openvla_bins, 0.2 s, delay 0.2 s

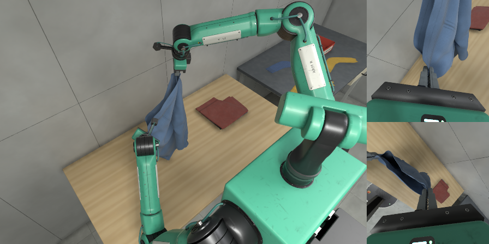R -28 -218 1029, -12 39 91, -7 -92 38, 3. L -169 60 1086, -13 -14 98, 82 54 18, 4. Base. Camera 1287, -1 -65 -76

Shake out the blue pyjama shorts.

131 129 136 132 119 117 10 119 120 121 115 124 138 12 128 128 128
